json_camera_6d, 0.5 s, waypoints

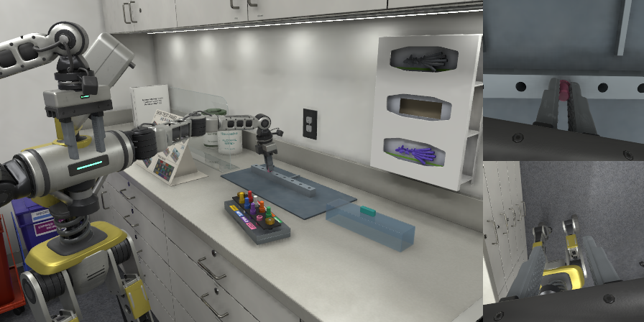R -306 -23 770, 4 95 31, -63 26 -73, 47. L 123 28 1692, 18 92 36, 38 27 -88, 11. Base. Camera 610, -4 -95 -31
{"right": {"position": [-0.306, -0.023, 0.770], "rotation": [0.774, 0.167, -0.610, -0.632, 0.261, -0.730], "gripper": 0.047}, "left": {"position": [0.123, 0.028, 1.692], "rotation": [0.908, -0.293, 0.301, 0.380, 0.271, -0.884], "gripper": 0.011}, "base": [0.000, 0.000, 0.000]}

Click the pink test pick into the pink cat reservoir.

{"right": {"position": [-0.306, -0.023, 0.770], "rotation": [0.774, 0.167, -0.610, -0.632, 0.261, -0.730], "gripper": 0.047}, "left": {"position": [0.118, -0.035, 1.658], "rotation": [0.908, -0.293, 0.300, 0.380, 0.272, -0.884], "gripper": 0.000}, "base": [0.000, 0.000, 0.000]}
